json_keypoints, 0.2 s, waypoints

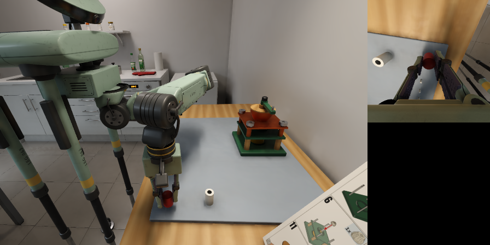R 474 -311 59, 1 0 -100, -99 -15 0, 26. Base. Camera 551 -617 429, -7 89 -45, 100 6 -4
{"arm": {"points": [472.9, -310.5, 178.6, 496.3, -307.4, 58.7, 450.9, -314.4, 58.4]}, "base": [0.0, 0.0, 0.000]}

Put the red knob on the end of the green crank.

{"arm": {"points": [507.8, -284.9, 209.7, 526.4, -282.3, 89.8, 490.4, -288.3, 89.6]}, "base": [0.1, 0.1, 0.000]}
